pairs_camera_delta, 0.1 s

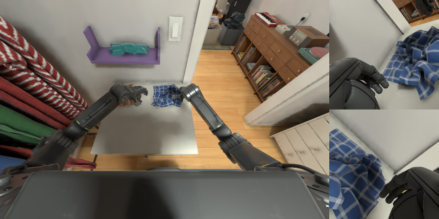R 107 -79 721, -2 49 87, 0 -87 49, 42, tips 12 12 104, 17 66 105, 3 66 106, -10 67 102, -23 69 92. L -133 -75 689, 7 40 91, -49 81 -32, 42, tips 13 -12 104, 18 -67 105, 3 -67 105, -10 -67 102, -24 -68 92. Base. Head 0 57. Camera 1467, 2 -54 -84

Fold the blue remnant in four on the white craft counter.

R: position x=-2 y=+3 z=+9 rotation rx=-0.8 ry=+1.0 rz=+1.4 grip=-1 thumb thumb_x=+0 thumb_y=+0 thumb_z=+0 index index_x=+0 index_y=+0 index_z=+0 middle middle_x=+0 middle_y=+0 middle_z=+0 ring ring_x=+0 ring_y=+0 ring_z=+0 little little_x=+0 little_y=+0 little_z=+0 | L: position x=+7 y=+5 z=+4 rotation rx=+1.8 ry=+0.5 rz=-1.2 grip=-3 thumb thumb_x=+0 thumb_y=-3 thumb_z=+0 index index_x=+0 index_y=+3 index_z=+0 middle middle_x=+0 middle_y=+3 middle_z=+0 ring ring_x=+0 ring_y=+3 ring_z=+0 little little_x=+0 little_y=+1 little_z=+0 | base forward=+0 left=+0 turn_left=+0.0
